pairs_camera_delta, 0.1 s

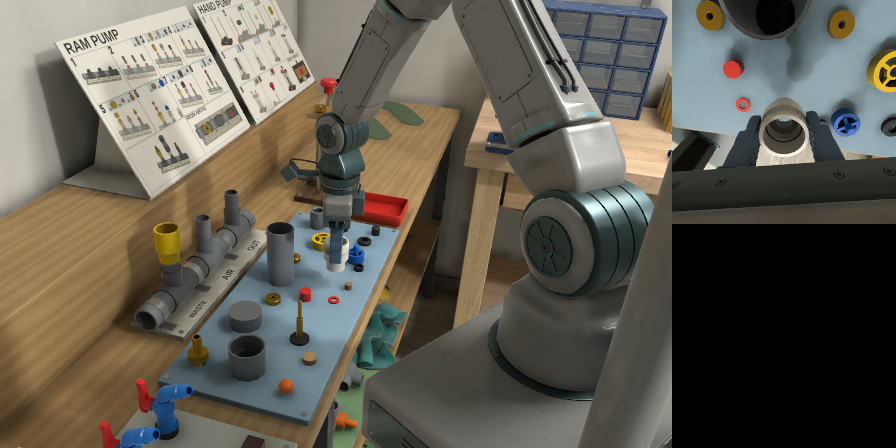R 1 45 1106, -4 88 48, 5 -48 88, 44. Base. Camera 1433, 4 -88 -48

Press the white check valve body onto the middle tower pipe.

position x=-9 y=-46 z=-24 rotation rx=+0.0 ry=+0.9 rz=+0.5 grip=-10
